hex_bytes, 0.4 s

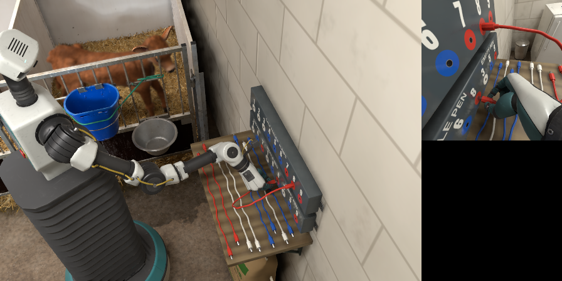R 164 1271 918, 60 74 31, 27 17 -95, 2, tips 17 35 124, 17 59 126, 7 45 62, -10 43 56, -22 42 51. Base. Camera 1350, -4 74 67, 100 5 0

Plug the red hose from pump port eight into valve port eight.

8727D185080A8077EBFFF8128677C78157997C18008008008008008008008008007FD8017FD
